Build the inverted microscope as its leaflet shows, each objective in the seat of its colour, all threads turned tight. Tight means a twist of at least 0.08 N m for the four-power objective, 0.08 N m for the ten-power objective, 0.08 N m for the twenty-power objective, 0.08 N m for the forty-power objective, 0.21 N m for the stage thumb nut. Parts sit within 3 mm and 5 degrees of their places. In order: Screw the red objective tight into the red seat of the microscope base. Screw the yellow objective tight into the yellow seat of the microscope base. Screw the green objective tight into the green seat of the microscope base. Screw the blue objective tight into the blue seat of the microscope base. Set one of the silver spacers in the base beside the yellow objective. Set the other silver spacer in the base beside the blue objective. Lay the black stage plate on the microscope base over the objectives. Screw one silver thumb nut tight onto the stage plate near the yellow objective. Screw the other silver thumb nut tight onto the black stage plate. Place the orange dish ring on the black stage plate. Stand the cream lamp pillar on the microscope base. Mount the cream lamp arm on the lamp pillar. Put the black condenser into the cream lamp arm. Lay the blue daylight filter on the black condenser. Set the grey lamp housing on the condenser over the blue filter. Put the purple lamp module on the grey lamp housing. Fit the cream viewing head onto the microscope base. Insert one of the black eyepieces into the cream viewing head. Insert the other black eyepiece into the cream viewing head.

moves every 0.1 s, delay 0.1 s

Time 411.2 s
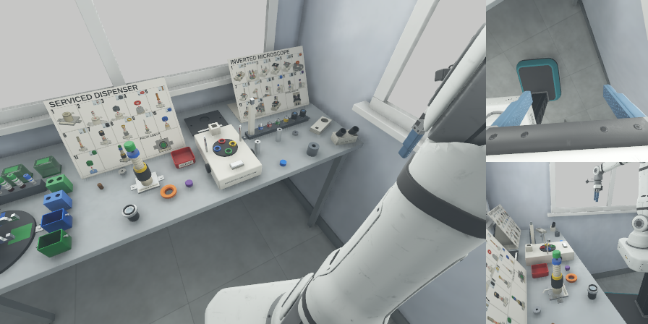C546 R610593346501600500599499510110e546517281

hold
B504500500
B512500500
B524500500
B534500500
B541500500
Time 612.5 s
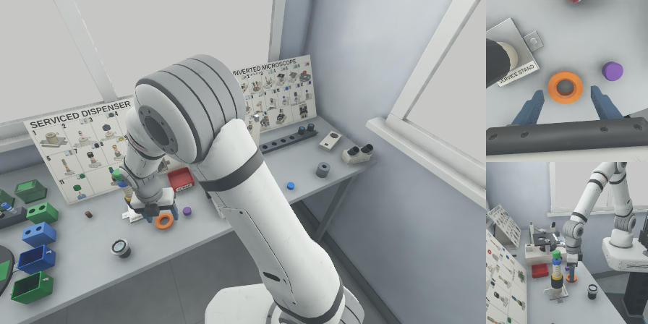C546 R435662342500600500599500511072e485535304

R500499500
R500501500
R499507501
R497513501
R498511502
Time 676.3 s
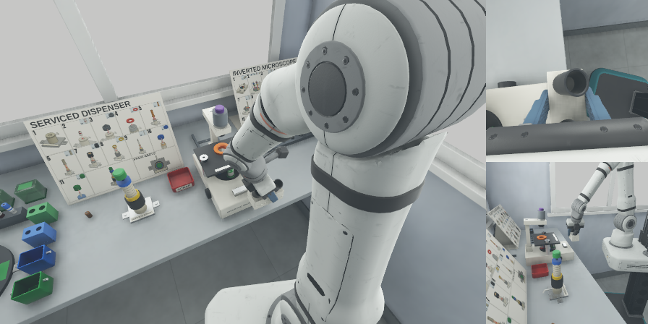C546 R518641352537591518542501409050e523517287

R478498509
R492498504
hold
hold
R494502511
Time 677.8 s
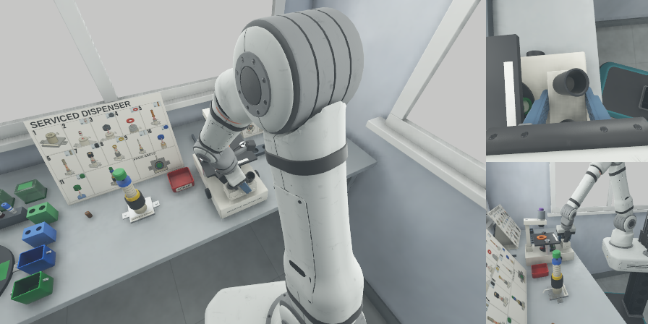C546 R501648365536591518545500411050e511524302

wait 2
R500500500500500500510
R500499500500500500509
R500498500
R500495500
R500484500
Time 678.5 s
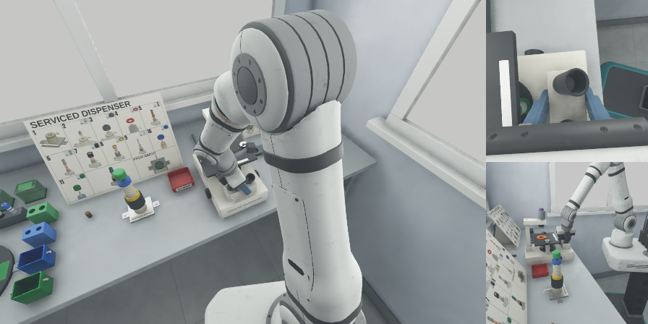C546 R501649365536591518545500410050e511524303

R500472499
R500460499
R502456502
R514461515499501502500
R528470530499502504500
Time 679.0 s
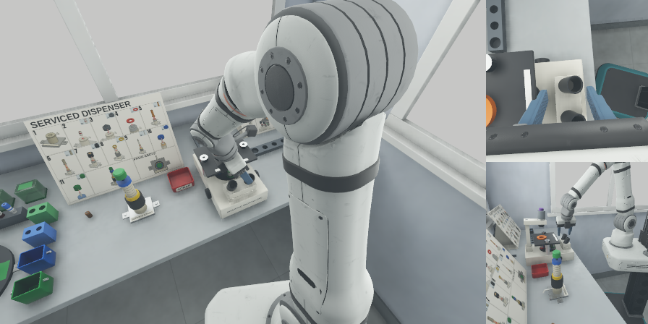C546 R502632366536592518545500411059e517520295

R538485542499503505500
R541497546499504506500
R542504549499505506500
R542506550500505505500
R541508550500506504500
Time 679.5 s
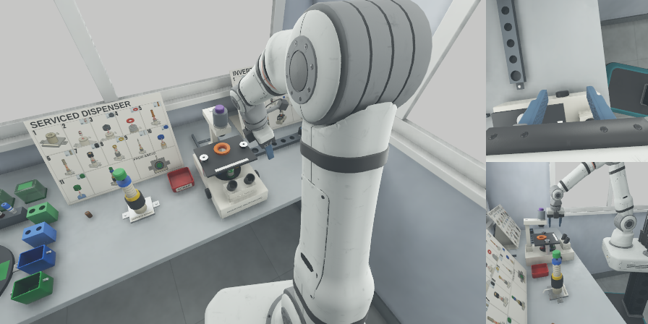C546 R522627388527595514538503408059e523521301

R540509551499508504500
R539511553499510503500
R537513553499510503500
R536514552500511502500
R536515552500511502500
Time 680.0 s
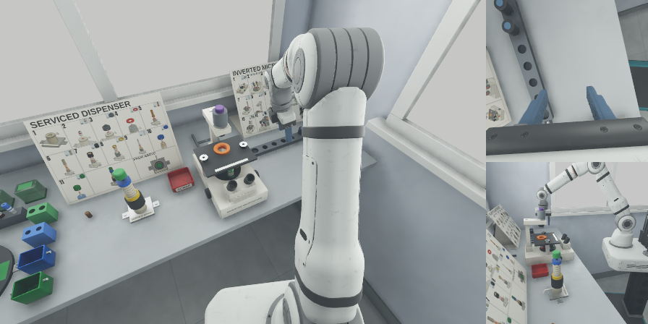C546 R542632414523597508523503403059e530532324

R536516552499511501500
R535517552499511501500
R532516548499511501500
R529516544500510501500
R525517538500509500500
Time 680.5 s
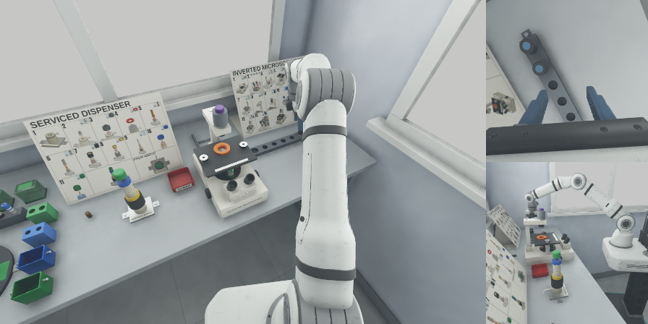C546 R560640440521598501504501400059e539555348

R521521533500507500500
R516525523500505500500
R510526515500503500500
R504517507
hold
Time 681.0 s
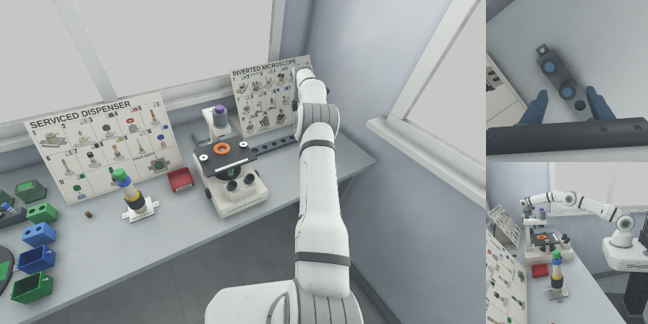C546 R569652453520598498494500400059e545582361

hold
hold
hold
hold
R499506499500500500481
R499514498
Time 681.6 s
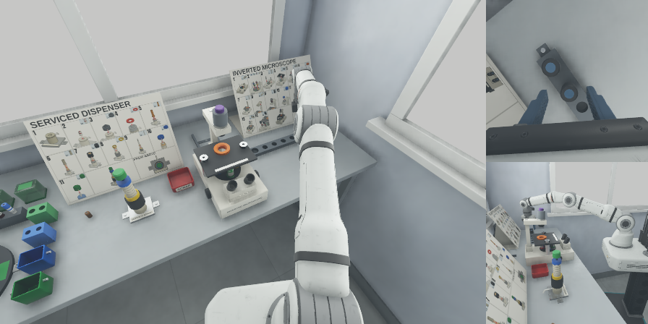C546 R569652453521598499494500400059e545584362

R499519498
R499517499
R499511499
R500504500
hold
